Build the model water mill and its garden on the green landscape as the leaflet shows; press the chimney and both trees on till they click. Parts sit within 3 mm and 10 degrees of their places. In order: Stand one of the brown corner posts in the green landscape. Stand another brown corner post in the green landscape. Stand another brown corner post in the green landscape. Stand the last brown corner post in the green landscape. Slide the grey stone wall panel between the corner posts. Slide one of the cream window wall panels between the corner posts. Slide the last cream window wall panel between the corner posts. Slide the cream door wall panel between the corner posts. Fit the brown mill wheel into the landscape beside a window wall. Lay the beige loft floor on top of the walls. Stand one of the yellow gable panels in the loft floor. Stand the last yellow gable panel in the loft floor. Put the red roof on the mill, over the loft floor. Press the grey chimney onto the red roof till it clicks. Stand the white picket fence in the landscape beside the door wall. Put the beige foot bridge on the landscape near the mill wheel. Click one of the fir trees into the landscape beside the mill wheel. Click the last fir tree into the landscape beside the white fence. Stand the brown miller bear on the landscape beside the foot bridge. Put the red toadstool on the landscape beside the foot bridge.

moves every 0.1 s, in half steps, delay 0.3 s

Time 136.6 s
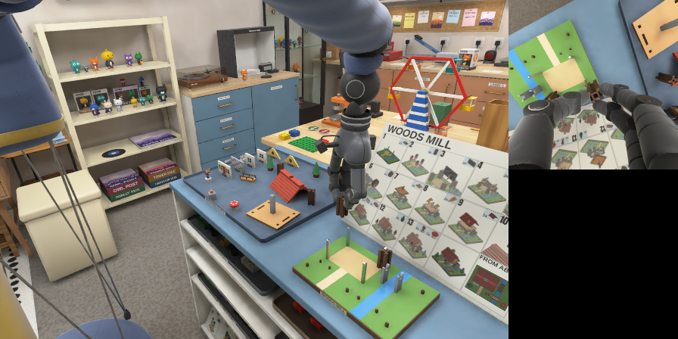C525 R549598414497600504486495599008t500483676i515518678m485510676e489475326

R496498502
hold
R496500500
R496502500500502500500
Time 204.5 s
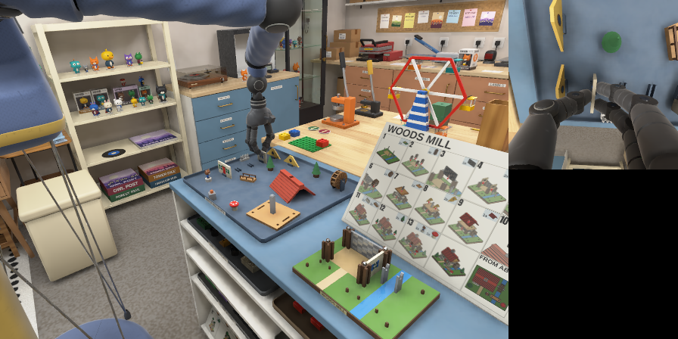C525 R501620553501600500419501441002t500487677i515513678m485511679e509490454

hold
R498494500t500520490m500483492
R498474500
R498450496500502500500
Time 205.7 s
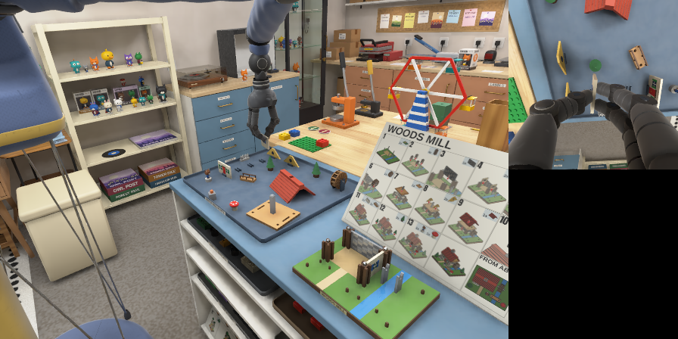C525 R505599538501600501410501456000t500490676i515512677m485510678e514475439

R525502393498532502500
R527496396500532502500
R527502394498534502500
R527498394498534502500
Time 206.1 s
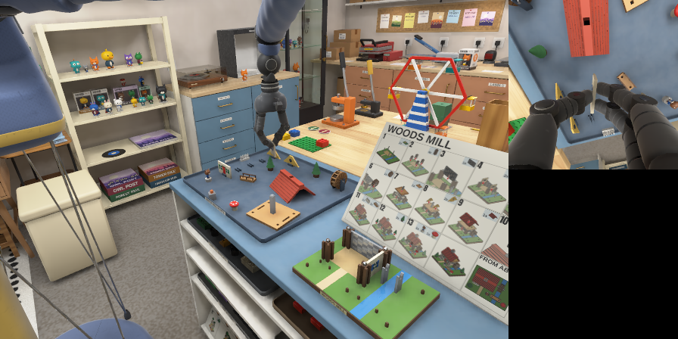C525 R511599518500600500403500474000t500490676i515512677m485510678e516474417

R527500394500534502500e489508399
R527500394500536502500e485504401
R527498394500536502500
R527498396500536502500
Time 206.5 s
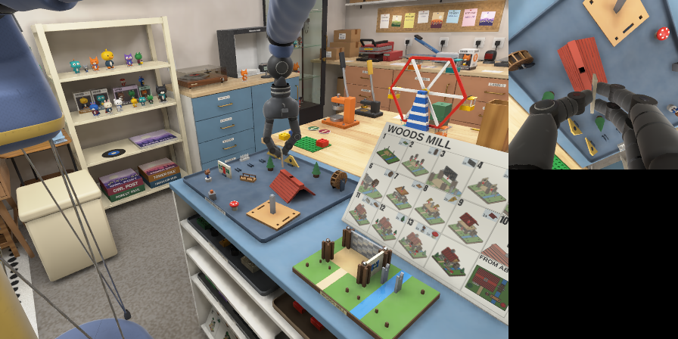C525 R517598496499600500400499498000t500490676i515512677m485510678e516475394

R527500394498534502500
R527500394498534500500
R527498396500534500500
R527498396500534500500
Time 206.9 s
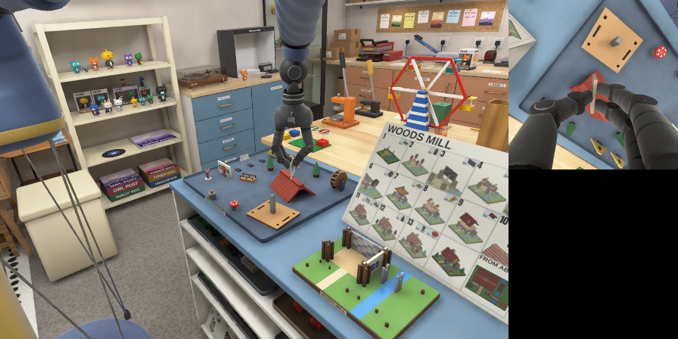C525 R524598470497600501404497527000t500490676i515512677m485510678e511475371

R527498394500532502500
R527500394500530502500
R527500396500530500500i500485493
R527500396500530500500
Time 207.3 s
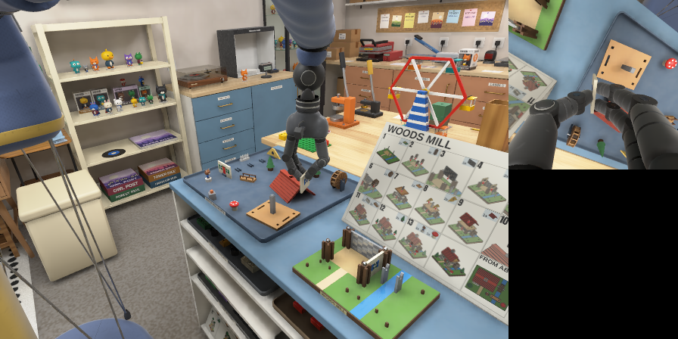C525 R530598451497600502412497547000t500490676i515512677m485510678e503476351

R527500394500528500500
R527500396500524500500
R524502403498520500500
R522506415498518500500
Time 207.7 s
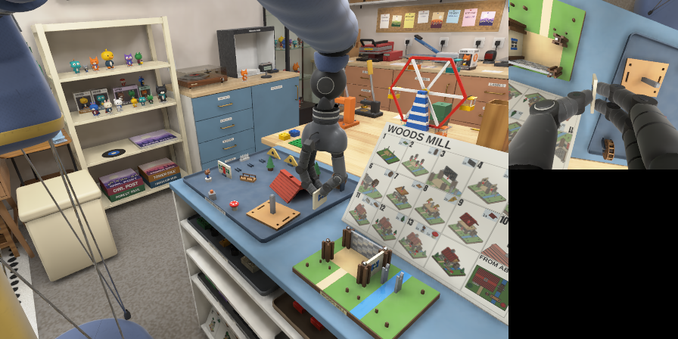C525 R538599425497600503426496567000t500490676i515512677m485510678e494476333

R512516445500512500500
R504524474500506500500
R498518494
R496506500
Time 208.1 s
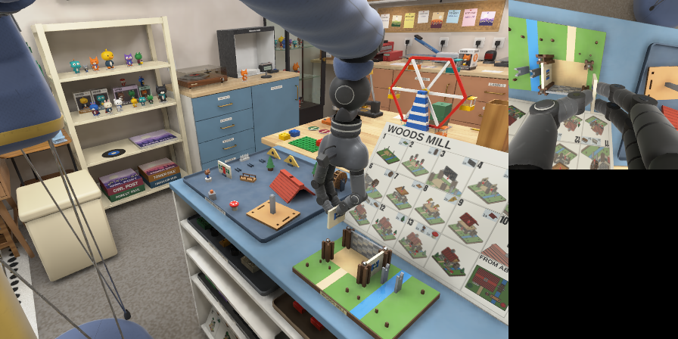C525 R543600406497600503437495577000t500490676i515512677m485510678e485475321

hold
hold
hold
hold
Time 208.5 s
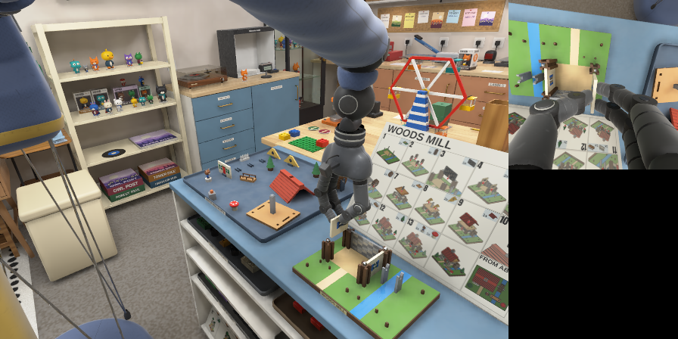C525 R544603404497600503438495578000t500490676i515512677m485510678e484476320

R498498504
hold
hold
hold
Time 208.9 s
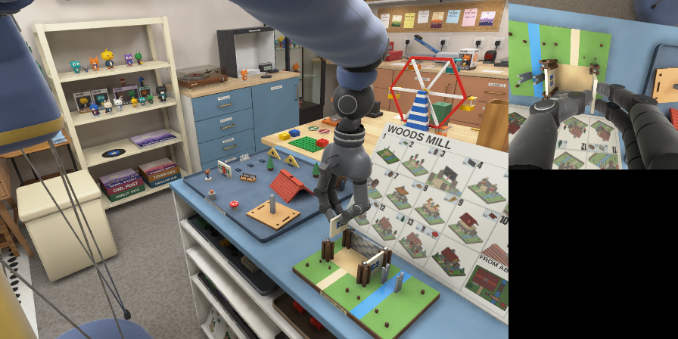C525 R543603404497600503438496578000t500490676i515512677m485510678e484476320

R496500500
R496504502500502498500
R496508502
R496508502500502500500t500519491
R498508500
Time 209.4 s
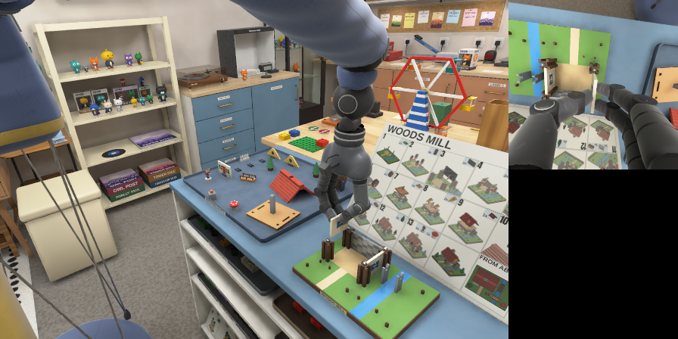C525 R544603404497600503438496578000t500490676i515512677m485510678e484476320

R498510500
R496510500
R496510500
R496510500
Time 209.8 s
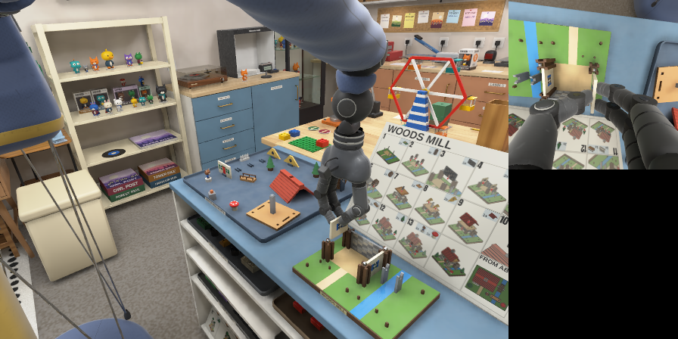C525 R544605405497600503439496579000t500489676i515512677m485510678e484476321

R496510500
R496510502
R496510502
R496510500
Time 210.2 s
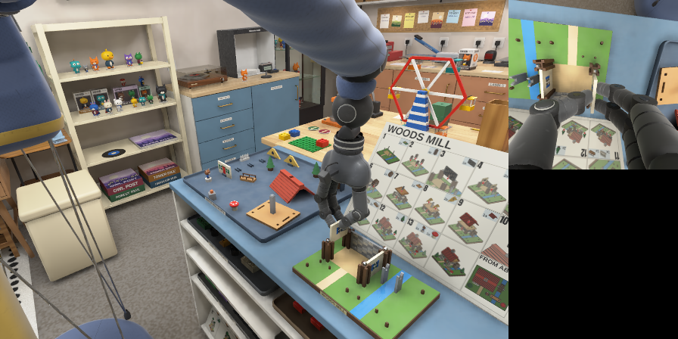C525 R544607405497600503439496579000t500489676i515512677m485510678e485476321

R496510500
R496510500
R496510502
R496510502
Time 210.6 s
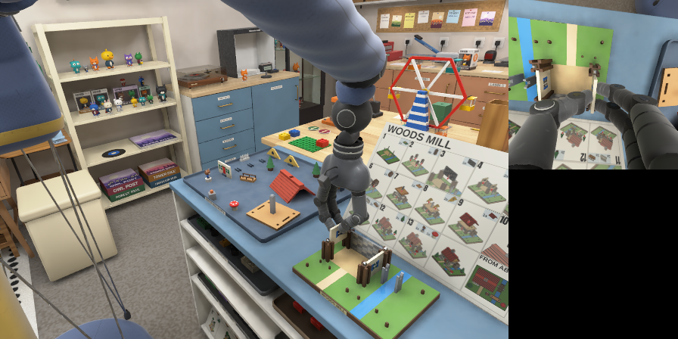C525 R544610405497600503439496579000t500489676i515512677m485510678e485477322

R496510500
R496510500
R496510500
R496510502
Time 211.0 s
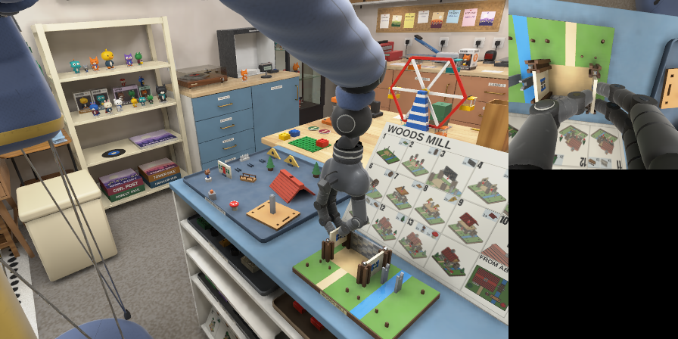C525 R544613405497600503439496579000t500489676i515512677m485510678e486477323

R498510500
R498510500
R496510500
R496508500
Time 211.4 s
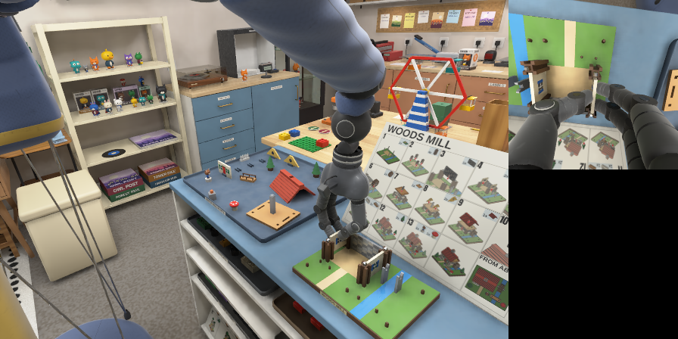C525 R544615405497600503439496579000t500489676i515512677m485510678e487477324

R496508500
hold
R496498500
hold
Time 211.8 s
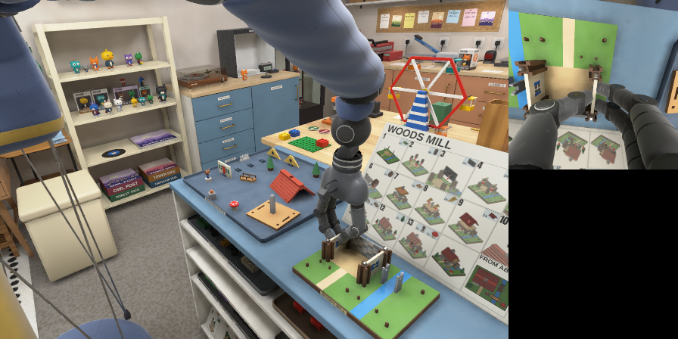C525 R544618405497600503439496579000t500489676i515512677m485510678e487478324

hold
hold
hold
hold
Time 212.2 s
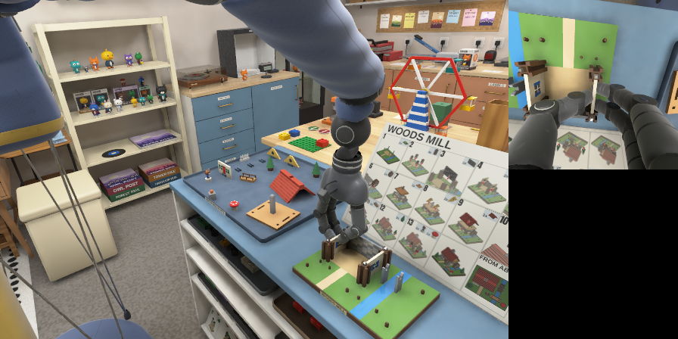C525 R544618404497600503439496579000t500489676i515512677m485510678e487478324

R498498502t500511495i500490496m500489496
Rt500502499i500498499m500498499
Rt500499500i500501500m500501500
Rt500498500i500503500m500503500
Rt500497500i500503500m500503500
Ri500503500m500503500
Rt500498500
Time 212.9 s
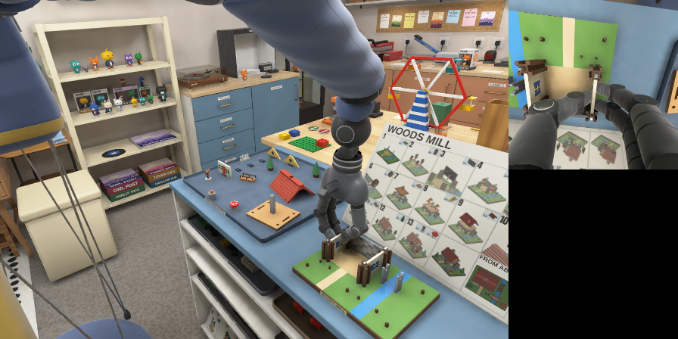C525 R544618405497600503439496579002t500488676i515513678m485511678e487478324

Rt500498500i500499500m500502500
R496490500t500498500i500499500
R496468500t500498500i500500501
R489450511500498500500i500501500
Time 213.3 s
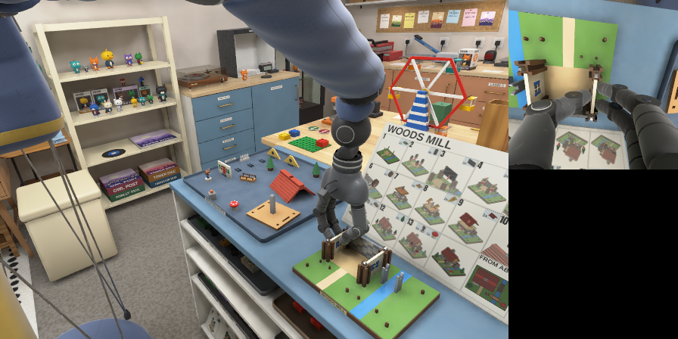C525 R544618405497600503439496579008t500485676i515516678m485515678e487478324

R472446536500490500500
R456454565500482498500
R444472583500476498500
R440486590500472500500
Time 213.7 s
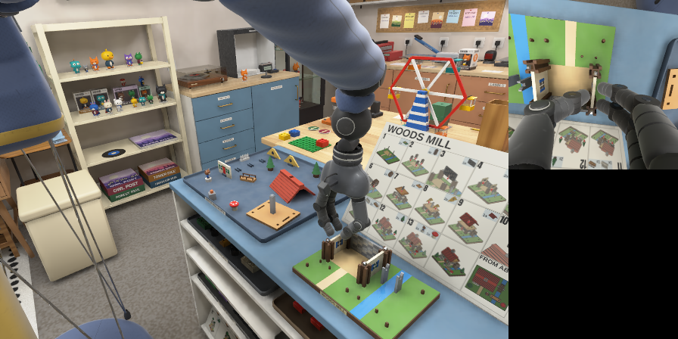C525 R543612405498600504439496579010t500483676i515516678m485516678e486477322

R436496592500470500500
R436498594502468500500
R436498592502466498500e542510565
R436498592502466498500
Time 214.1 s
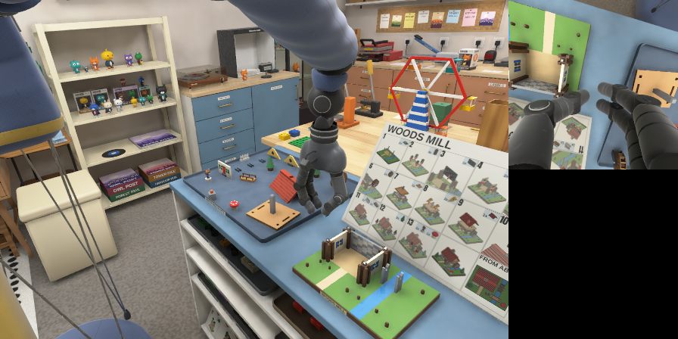C525 R533605421499600504427496568011t500483676i515516678m485516678e489477327

R438498592502464498500
R436500590502464500500
R438498590502464500500
R440498590502464498500e535514576
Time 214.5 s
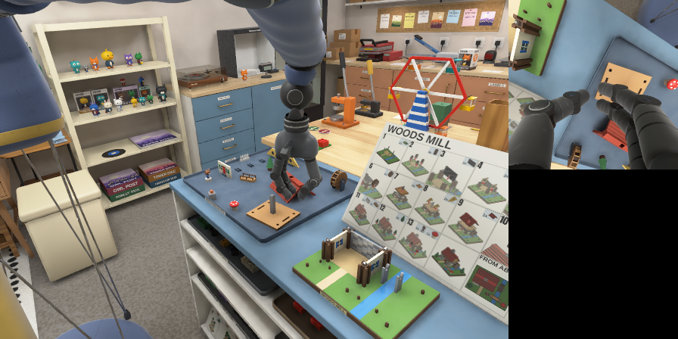C525 R521605440499600504412497548011t500483676i515516678m485516678e497479339

R440498588502462498500e533512578
R438498588504462500500e531508582
R440500588504464500500e527514580
R440498588502464500500e525518582
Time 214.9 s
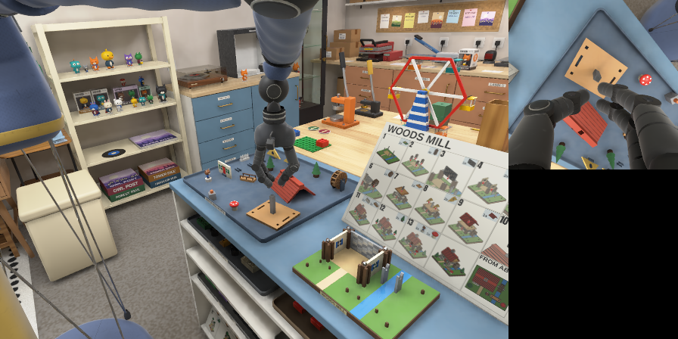C525 R510605457499600505404497527011t500483676i515516678m485516678e505482354

R438498588502462500500e522518588
R436500590504462500500e520512590
R436500592504464498500
R438496592502466498500
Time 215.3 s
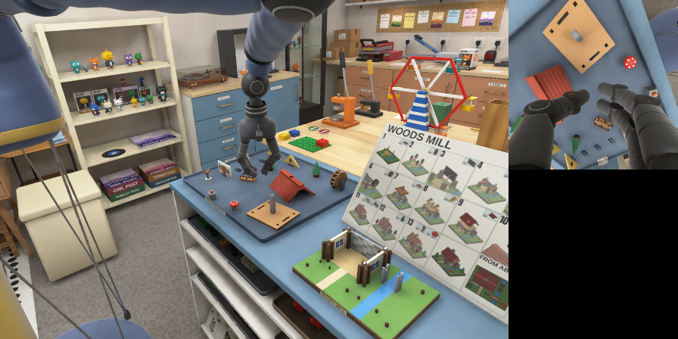C525 R496605478498600506400498496011t500483676i515516678m485516678e511484373

R438498592502468500500
R436500592502468502500
R436500590502470500500e502512594
R438500588504472500500e496510594
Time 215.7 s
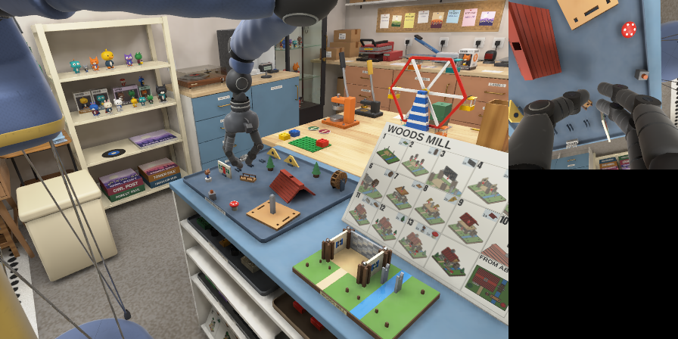C525 R484605497497600508405499470011t500483676i515516678m485516678e515485394

R442502582504476500500
R451508569502482500500
R467514546502488500500
R480514525502494500500
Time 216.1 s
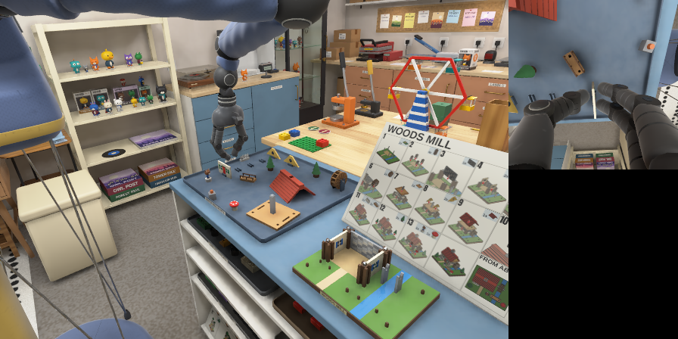C525 R471605517494600508414499450011t500483676i515516678m485516678e516487417

R491508509
hold
hold
hold
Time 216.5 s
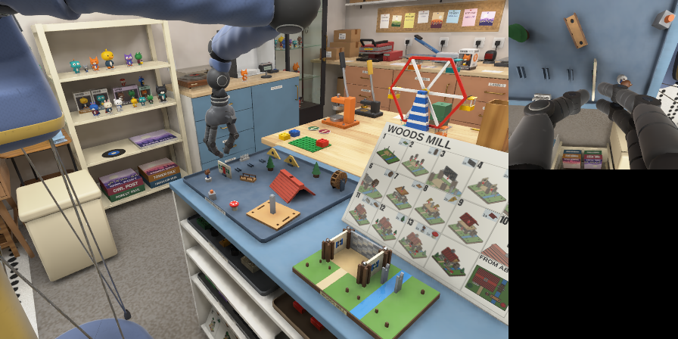C525 R464608527493599508419499441011t500483676i515516678m485516678e514490429

hold
hold
R496500498
hold
hold
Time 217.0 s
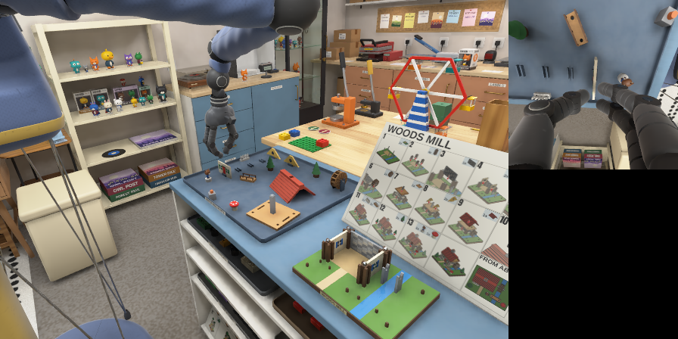C525 R464608528493599509419500441011t500483676i515516678m485516678e514490430

hold
R498514496498498500500t500495500i500504500m500505499
R501530492
R501544492m500504500
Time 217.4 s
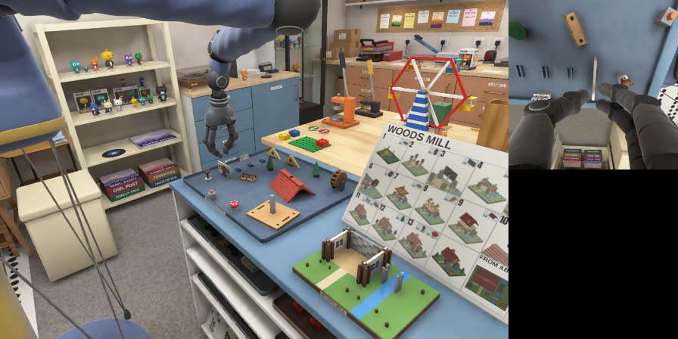C525 R464608528493599509419500441011t500483676i515516678m485516678e514490430

R501548492
R500542494e497526490
R498530498e499516492
R496514500
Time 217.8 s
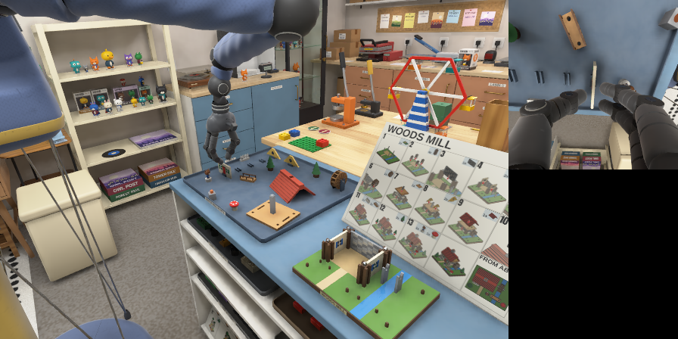C525 R465615526493599508420499441019t500478676i515520678m485520678e514493429

R496504500
hold
hold
Rt500505500i500496500m500495500
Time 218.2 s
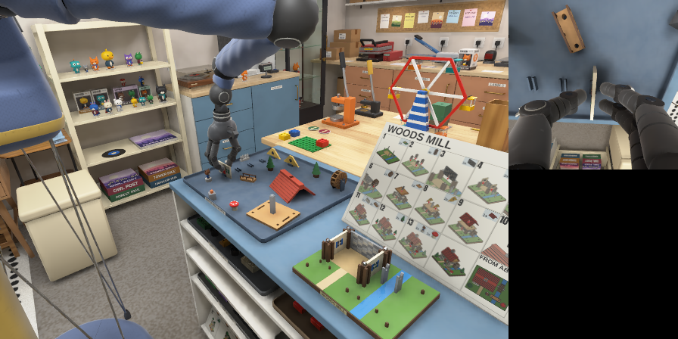C525 R465621526493599508420499441020t500478676i515520678m485521678e513496429

hold
Ri500496500m500495500
Rt500505500i500496500m500495500
Rt500505500i500496500m500495500
Ri500496500m500495500
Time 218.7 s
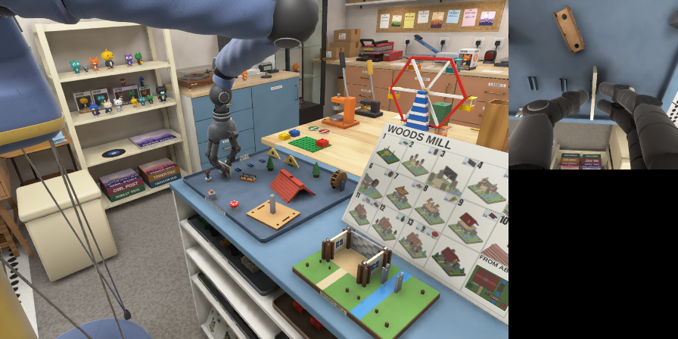C525 R465621526493599508420499441014t500481676i515518678m485518678e513496429

Rt500505500i500496500m500494500
Rt500500501i500495500m500494500
Rt500501500i500499500m500498499
Rt500509496i500495498m500494497
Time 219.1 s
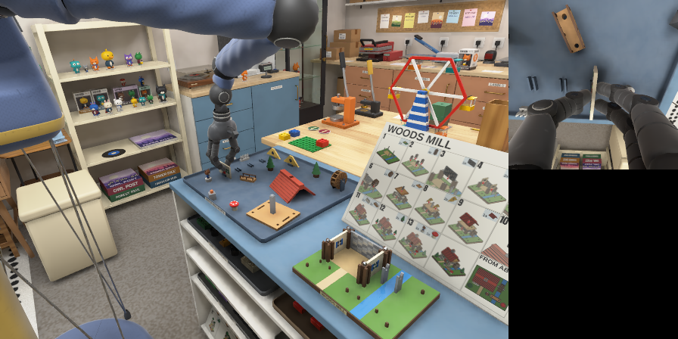C525 R465621526493599508420499441003t500486677i515513678m485512679e513496429

Rt500517491i500490495m500489494
Rt500522489i500485493m500484492
hold
R496486500i500485493m500484493
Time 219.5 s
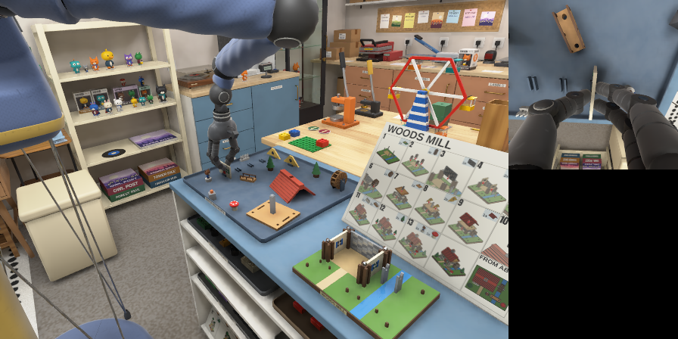C525 R465621526493599508420499441001t500487677i515511678m485510678e513496429

R496464500
R503436492
R510416477
R525416454
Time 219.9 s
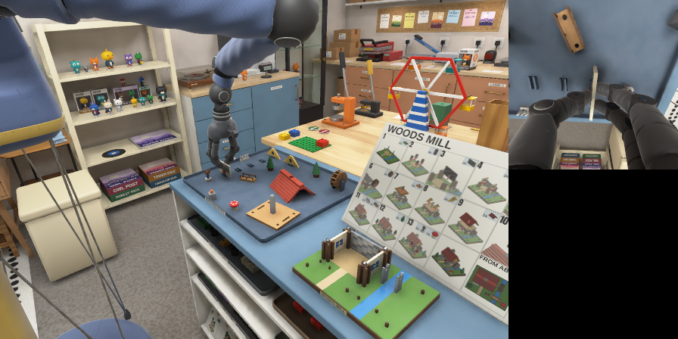C525 R465619526493599508420499441000t500489676i515511678m485510678e513496429

R537436428498500502500e510460404
R548460413e505472390
R550478405498498502500e500482382
R552490403
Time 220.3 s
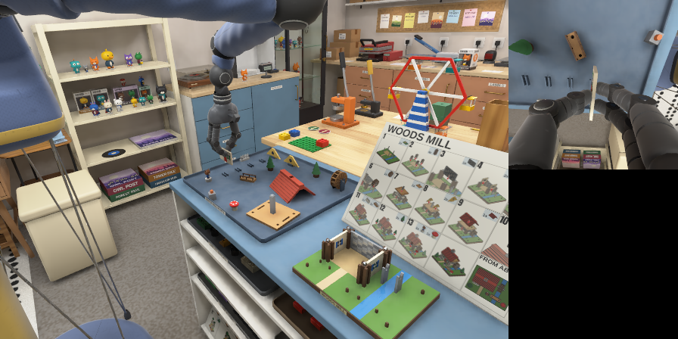C525 R468605521494599508420500441000t500489676i515511677m485510678e515488421

R553496401
R552498403
R552500403
R552500403498500502500e475494390
